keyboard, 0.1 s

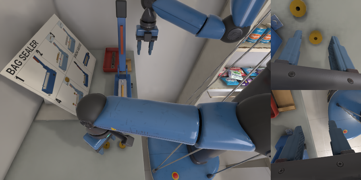R 66 372 582, 0 100 0, 100 0 6, 46. L -78 482 160, 1 100 0, -58 0 -81, 50. Base. Camera 518, 4 76 65, 100 -5 0

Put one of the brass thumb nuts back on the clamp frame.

L> f6
